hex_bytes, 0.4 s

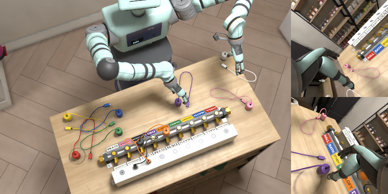R 106 1461 620, 0 100 0, 71 0 -70, 61, tips 13 2 105, 20 76 105, 5 76 105. L 348 1294 706, 0 100 0, -37 0 93, 81, tips 13 10 103, 18 -89 104, 3 -90 105. Base. Camera 1572, -4 92 39, 100 4 0

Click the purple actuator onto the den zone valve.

81B7EE8178008008003E38008008008008008008008008008048007FF800800800000800800800800800800800800800800800800
